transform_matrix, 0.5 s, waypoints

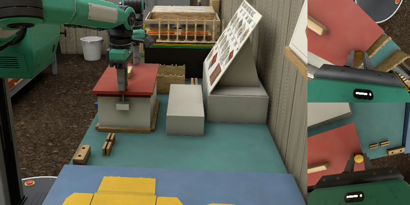R 461 -239 944, 1 1 -100, -9 -100 -1, 27. L 460 57 945, 0 0 -100, -46 89 0, 28. Base. Camera 652 -1400 1344, -8 93 -36, 100 8 0
right matrix: 0.996 -0.085 0.010 0.461 -0.085 -0.996 0.007 -0.239 0.010 -0.008 -1.000 0.944; gripper: 0.027
left matrix: -0.887 -0.462 0.002 0.460 -0.462 0.887 0.000 0.057 -0.002 0.000 -1.000 0.945; gripper: 0.028
base: 0.000 0.000 0.000

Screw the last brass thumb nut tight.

right matrix: 0.301 -0.954 0.009 0.460 -0.954 -0.301 -0.001 -0.240 0.003 -0.008 -1.000 0.945; gripper: 0.015
left matrix: -0.760 0.650 -0.004 0.459 0.650 0.760 0.004 0.059 0.006 0.000 -1.000 0.945; gripper: 0.018
